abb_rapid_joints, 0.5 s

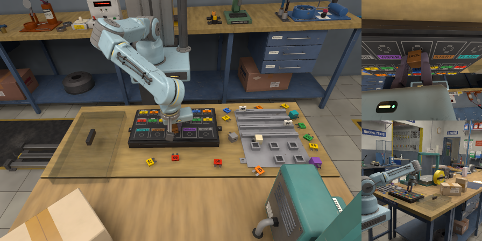R joints 17 72 63 77 -86 94 -172, 632 127 919, -18 -4 -98, 23 -97 0, 25. Torso joints 584. Base. Camera 1229 185 1485, -75 -3 -66, 1 100 -5
MoveAbsJ [17.2,72.0,63.3,76.7,-86.3,94.0,-172.4], vmax, fine, tool0;
g_MoveTo 25.4;
Set_torso [583.6];
Set_base [0.0,0.0,0.0];

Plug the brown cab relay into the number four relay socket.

MoveAbsJ [19.4,72.4,65.3,78.1,-85.2,92.7,-156.3], vmax, fine, tool0;
g_MoveTo 15.5;
Set_torso [585.4];
Set_base [0.0,0.1,0.0];
